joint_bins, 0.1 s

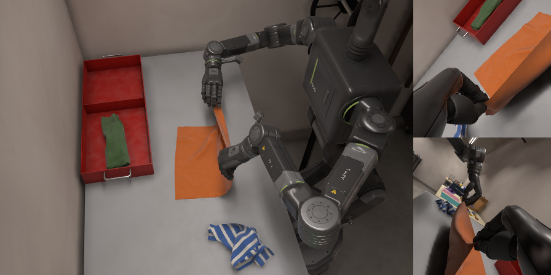R joints 8 51 -14 106 126 -61 -76, 368 -175 138, 12 66 -74, 13 73 67, 0, tips 15 45 125, 22 51 126, 5 49 126, -13 47 122, -28 49 109. L joints 88 48 -98 132 52 -74 75, 370 122 139, -10 3 -99, -96 26 10, 0, tips 12 -49 122, 22 -51 126, 4 -52 128, -13 -47 122, -27 -48 109. Torso joints 359. Base. Camera 572 825 1234, -10 -61 -79, -99 16 0

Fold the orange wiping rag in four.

128 128 128 128 128 128 128 0 128 128 128 128 128 128 128 128 128 128 128 128 128 128 128 128 128 128 128 128 128 128 0 128 128 128 128 128 128 128 128 128 128 128 128 128 128 128 128 128 128 128
